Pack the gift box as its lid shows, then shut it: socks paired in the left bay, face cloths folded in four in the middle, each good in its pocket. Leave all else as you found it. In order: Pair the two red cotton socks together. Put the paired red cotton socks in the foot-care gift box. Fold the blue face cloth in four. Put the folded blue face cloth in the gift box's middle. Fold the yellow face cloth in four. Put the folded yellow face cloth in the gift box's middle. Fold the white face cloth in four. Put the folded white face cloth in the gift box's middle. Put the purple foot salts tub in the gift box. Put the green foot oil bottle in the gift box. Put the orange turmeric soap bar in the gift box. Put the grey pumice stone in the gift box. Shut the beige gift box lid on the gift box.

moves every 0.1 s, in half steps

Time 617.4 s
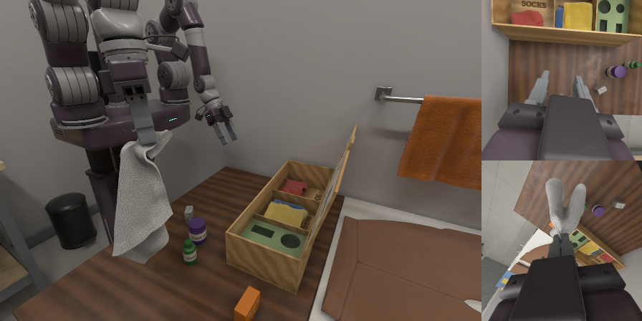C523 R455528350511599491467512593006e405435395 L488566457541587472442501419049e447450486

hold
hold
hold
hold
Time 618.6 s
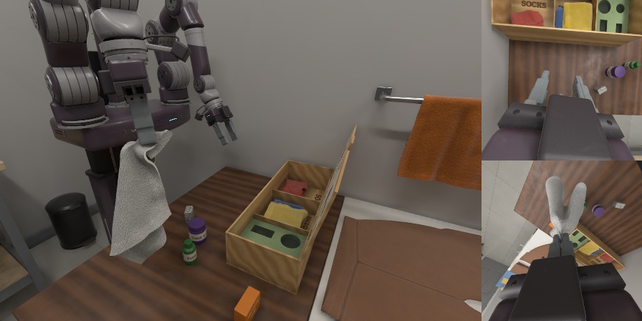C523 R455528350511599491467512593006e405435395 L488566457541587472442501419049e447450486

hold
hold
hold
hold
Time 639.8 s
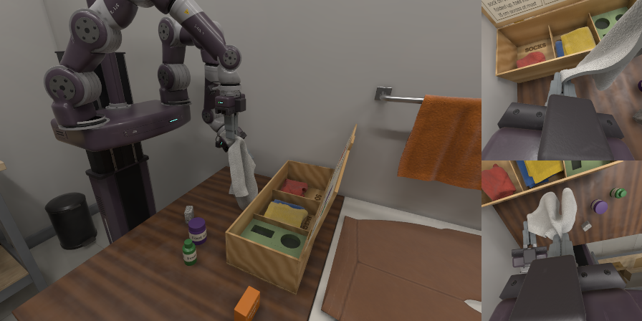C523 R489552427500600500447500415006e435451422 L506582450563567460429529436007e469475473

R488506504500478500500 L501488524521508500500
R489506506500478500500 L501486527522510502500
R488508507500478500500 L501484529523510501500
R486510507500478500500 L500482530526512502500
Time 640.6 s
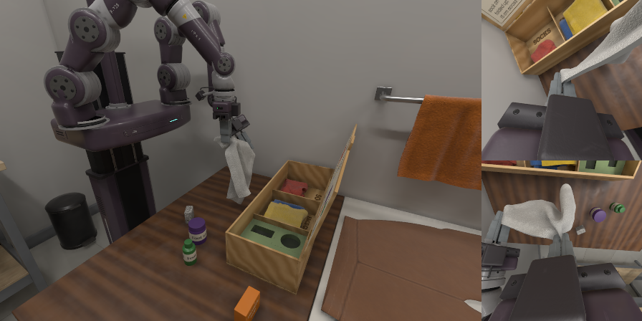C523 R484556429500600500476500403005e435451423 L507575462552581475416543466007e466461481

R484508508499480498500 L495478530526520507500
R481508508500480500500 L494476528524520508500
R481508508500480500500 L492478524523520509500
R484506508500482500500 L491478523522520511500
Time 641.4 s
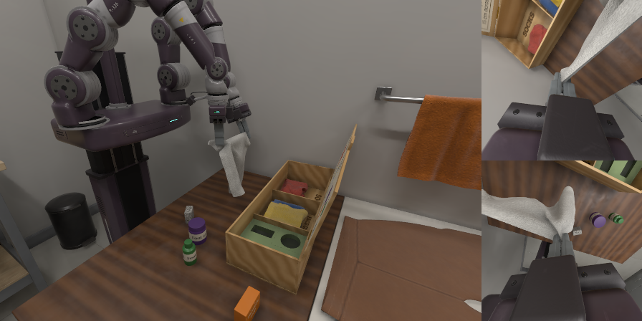C523 R479559433500600500502500400006e433450425 L504567472534593488406534505007e460449487

R482504509500484500500 L485480519515520512500
R484504508500484500500 L488480520514520513500
R483506507500486500500 L488482520514520513500
R480504506498486501500 L489480517512520514500
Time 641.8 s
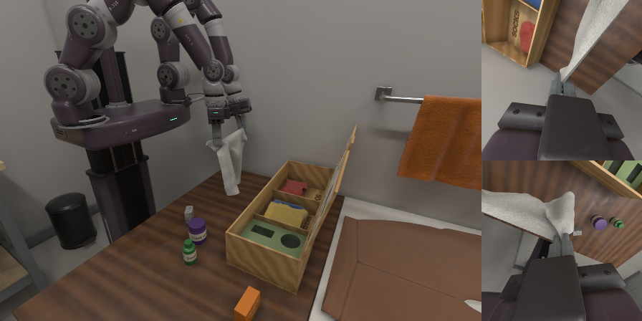C523 R476560435501600501513501401006e433449427 L501563476523597493405524522007e458445489

R480504504498486501500 L489478517511520512500
R480504504498486501500 L487480518509518513500
R480506504497488504500 L487480518509518513500
R477506503497488504500 L488480515507518514500
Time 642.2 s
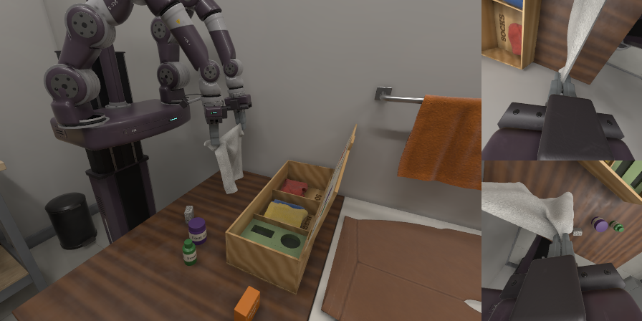C523 R474561438501600501522501402006e432448428 L498560479512599497408512536007e457442490

R479506502497488504500 L488480515507518512500
R478506500497488504500 L490480515507518512500
R477508499496488505500 L490480515507516512500
R478508498496492505500 L492482511504514512500
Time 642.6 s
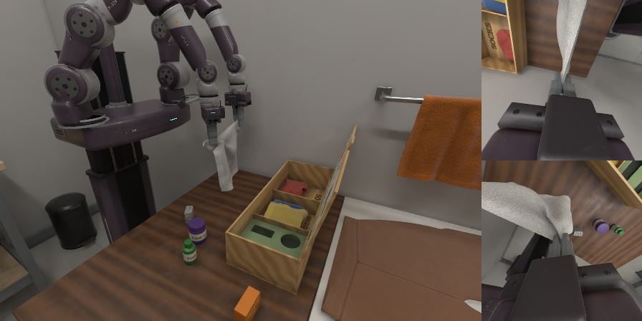C523 R472561440502600502530501405006e431448429 L495557481502600500412502548007e456441491

R481506494496496505500 L497486508
hold
L505494504
hold
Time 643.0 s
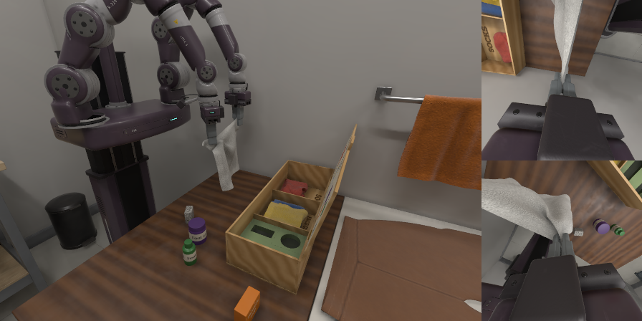C523 R472561440502600502530502405006e431448429 L494556481499600500414500550007e456441491

hold
hold
hold
hold
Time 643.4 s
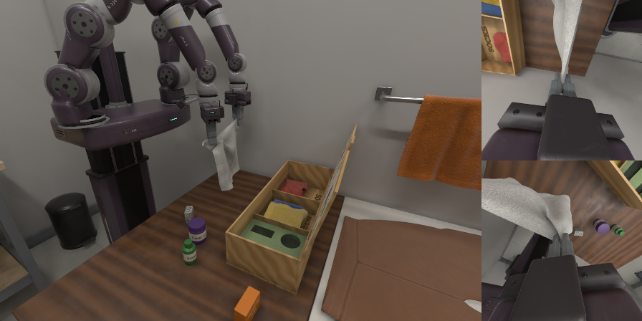C523 R472561440502600502530502405006e431448429 L494556481499600500414500550007e456441491

hold
hold
hold
hold
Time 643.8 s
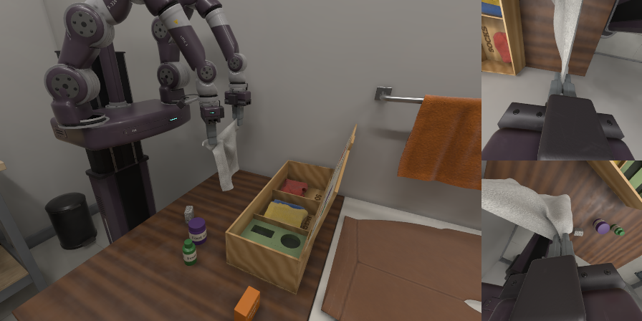C523 R472561440502600502530502405006e431448429 L494556481499600500414500550007e456441491

hold
hold
hold
R485506490493498504500 L505504502
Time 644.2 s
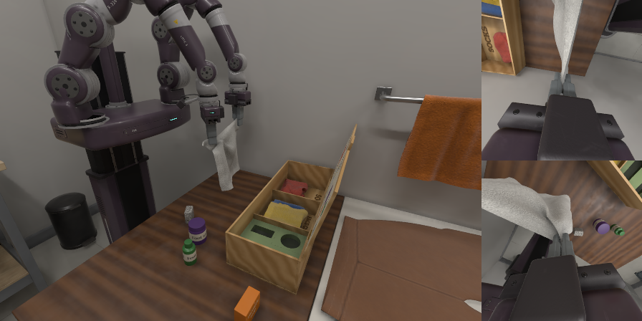C523 R472561440502600502531502405006e431448429 L494556481500600500413500550007e456441491

R486504491490498503500 L504516498
R489502492 L501522497
R492498493 L501526497
L498526496
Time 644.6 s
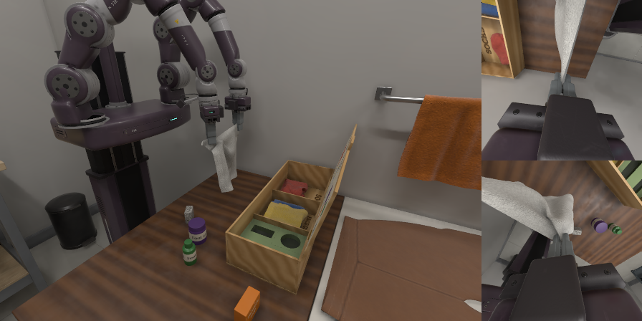C523 R471561440501600499531499405006e430448430 L494562480500600500413500550007e460443490

R494496497 L498524496
L499514498
L499504498
hold
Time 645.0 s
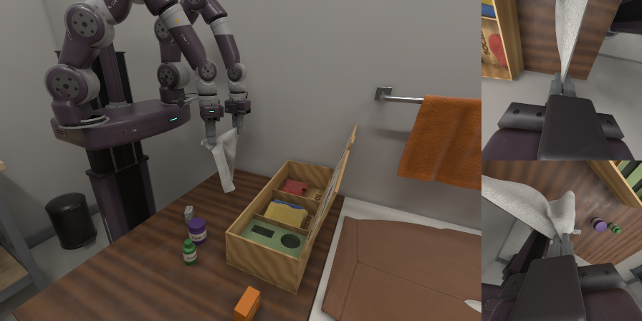C523 R471560440501600499531498405005e430447430 L494564480500600500413500550007e462445489

hold
hold
hold
hold
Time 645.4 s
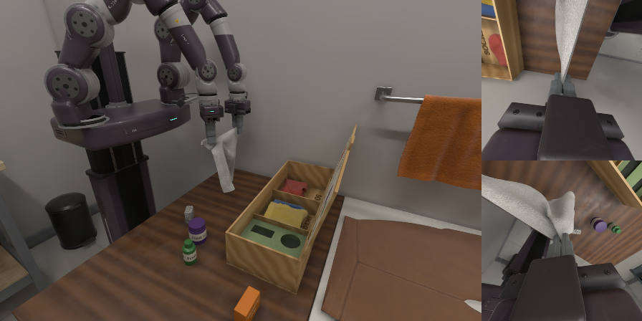C523 R471560440501600499531498405005e430447430 L494564480500600500413500550007e462445489

hold
hold
hold
hold
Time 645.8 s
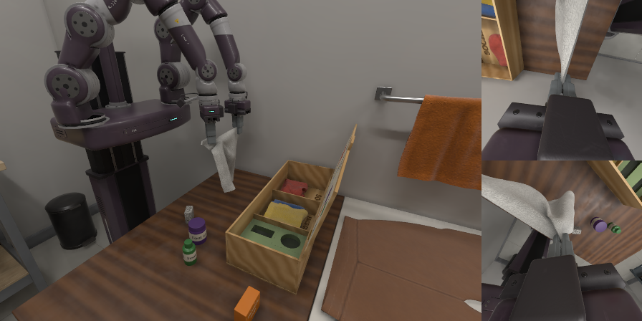C523 R471560440501600499531498405005e430447430 L494564480500600500413500550007e462445489

hold
hold
hold
hold
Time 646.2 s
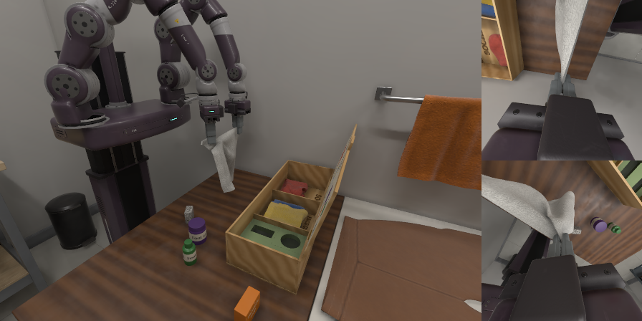C523 R471560440501600499531498405005e430447430 L494564480500600500413500550007e462445489

hold
hold
R482500505501500502500 L488500507
R471500513503502501500 L473500514
R466500518 L466500518
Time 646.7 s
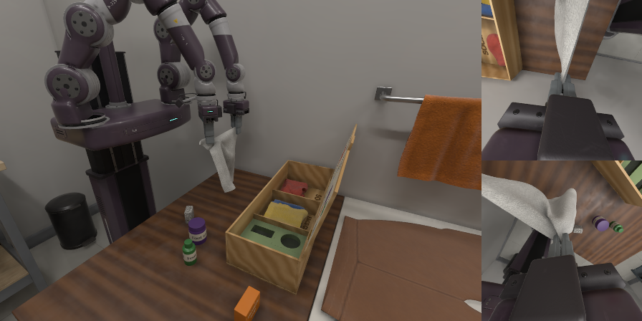C523 R469560441501600500531499405005e429447430 L492565481500600500413500550007e461444490

R465502516 L466500518
R469504514502500499500 L473502514
R474506511 L476504510
R483506507 L483506507
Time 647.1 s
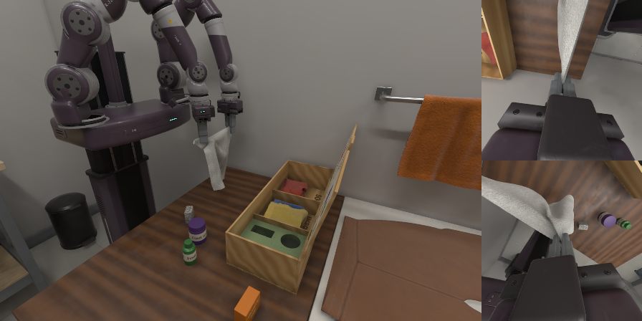C523 R463561445502600501530500405005e427446432 L486565484500600500413500550007e458444491

R488506504 L491508505
R494512501 L496510502
R497516499 L499514498
R501522497 L503520496
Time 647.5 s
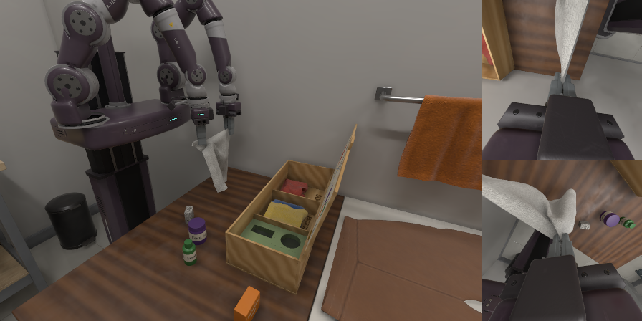C523 R462564445501600501530500405005e428447433 L485568485500600500413500550007e460445491

R502526495 L504524495
R505528493 L504526495
R507526492 L506526495
R512528489 L515526490
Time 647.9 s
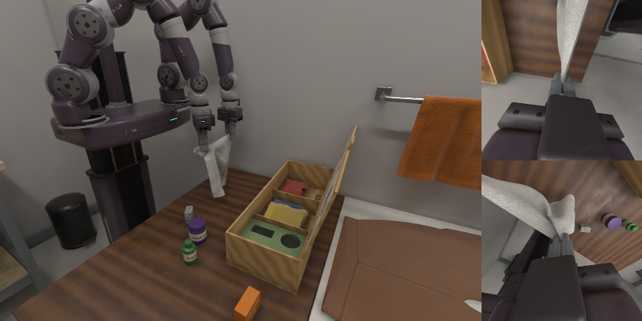C523 R463570444501600501530500405005e432451434 L486573484500600500413500550007e465449489

R521528484 L522526486
R529530478 L531526482
R536530474 L537528476
R541530471 L542528473
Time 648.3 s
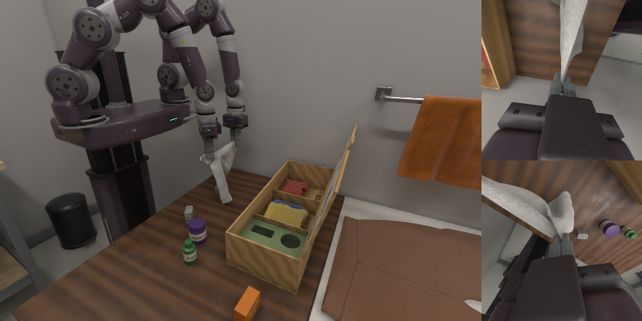C523 R469576441501600501530501405005e438457432 L492579480500600500413500550007e472455486

R545530470497500499500 L546528471
R543528471 L544526472
R541528471 L543526475
R538526473 L540524477
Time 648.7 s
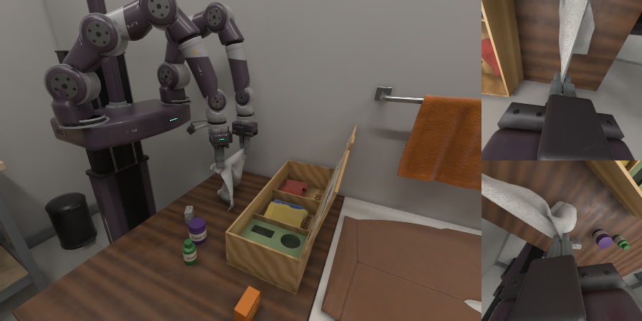C523 R479582435501600500530500405005e445464429 L502586475500600500413500550007e480462482

R534526475 L535522477
R533524476499500498500 L534522478
R531524477 L533520481
R529522478 L531520482
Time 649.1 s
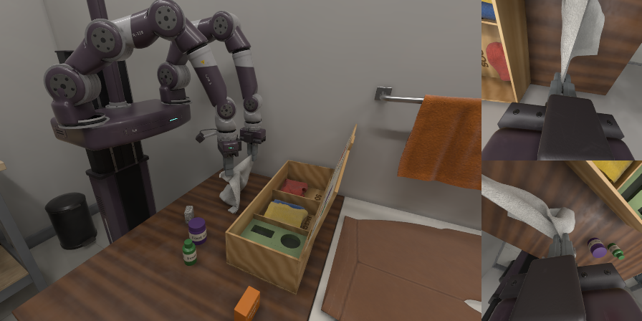C523 R487588431501600500530500405005e450471426 L510591471500600500413500550007e485469479

R529522478 L531518482
R527520479 L531518482
R526520480 L529516482
R525518483 L527514483
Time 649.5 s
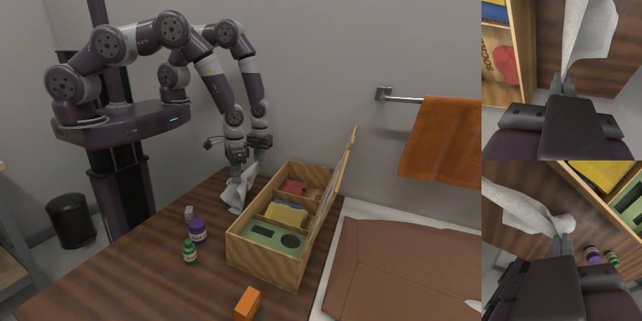C523 R493592427501600500530500405005e454477424 L516596467500600500413500550007e488475477

R525518483 L526514484
R522516482 L524514485
R520514483 L522510486
R511508487 L511504492
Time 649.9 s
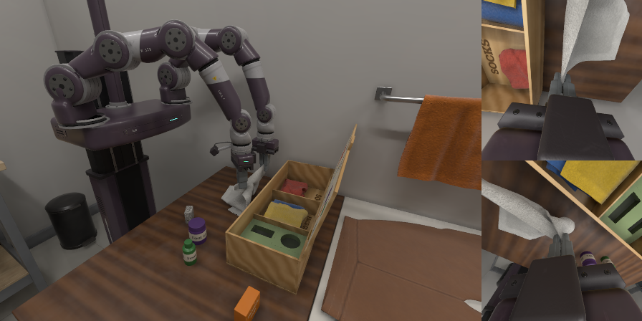C523 R498596424501600500530500405005e456483421 L521599464500600500413500550007e491479475

R502502495 L504500498
hold
hold
R497466499 L498464501
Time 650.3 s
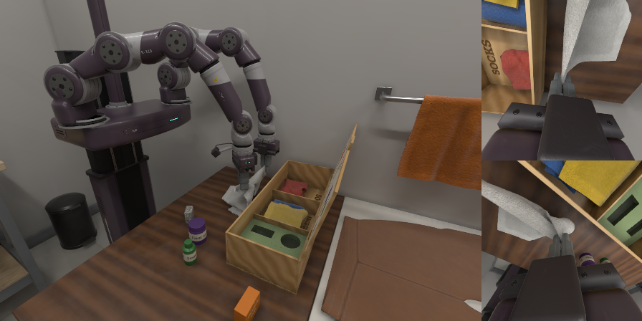C523 R499596424502600500530500405005e457483421 L522600463500600500413500550007e491480475

R497434499 L496432502
R496416500 L495414503
R494416501 L494414501
R496418502 L496416502
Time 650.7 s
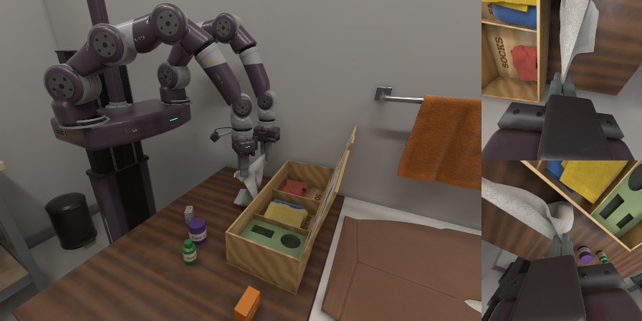C523 R499583424502600500530500405005e452472421 L522587463501600500413501550007e486468477

R497426499 L498422501
R499430498 L498428501
R497438499 L497436499
R496446500 L497444499
